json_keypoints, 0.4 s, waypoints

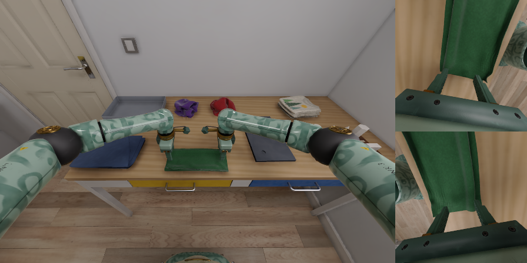R 535 -114 55, 1 0 -100, 100 1 1, 60. L 534 129 54, -1 0 -100, -100 1 1, 60. Base. Head 0 46. Camera 146 0 598, 70 0 -72, 0 -100 0
{"right": {"points": [534.1, -114.5, 175.3, 494.9, -114.6, 55.0, 574.8, -113.9, 55.5]}, "left": {"points": [534.8, 128.9, 174.1, 493.9, 129.5, 54.5, 573.6, 129.0, 53.8]}, "base": [0.0, 0.0, 0.000], "head": [-0.001, 0.800]}

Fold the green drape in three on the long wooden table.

{"right": {"points": [532.0, -116.5, 163.3, 496.9, -116.6, 43.0, 568.8, -116.0, 43.5]}, "left": {"points": [532.2, 128.9, 162.1, 495.9, 129.6, 42.3, 567.6, 128.9, 42.0]}, "base": [0.3, 0.0, 0.000]}
